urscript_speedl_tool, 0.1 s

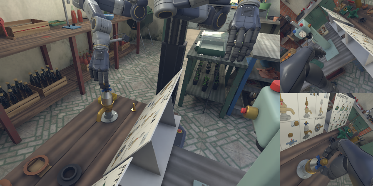R -135 352 588, 0 100 1, 3 1 -100, 27, tips 15 26 124, 24 68 125, 6 68 125, -10 41 65, -22 40 58. L 307 171 521, 0 100 0, 41 0 91, 96, tips 15 12 123, 21 -106 124, 4 -106 125, -13 -107 122, -28 -104 102. Base. Camera 546, 2 56 83, 100 -4 0

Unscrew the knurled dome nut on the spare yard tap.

speedl(in_tool([0.007, 0.003, 0.000, 0.03, 0.00, 1.47]), a=5) # right
rq_move(183) # right
set_thumb([0.000, 0.000, 0.000]) # right
set_index([0.000, 0.000, 0.000]) # right
set_middle([0.000, 0.000, 0.000]) # right
set_ring([0.000, 0.000, 0.000]) # right
set_little([0.000, 0.000, 0.000]) # right
speedl(in_tool([0.000, 0.000, 0.000, 0.00, 0.00, 0.00]), a=5) # left
rq_move(0) # left
set_thumb([0.000, 0.000, 0.000]) # left
set_index([0.000, 0.000, 0.000]) # left
set_middle([0.000, 0.000, 0.000]) # left
set_ring([0.000, 0.000, 0.000]) # left
set_little([0.000, 0.000, 0.000]) # left
set_base([0.000, 0.000, 0.00])
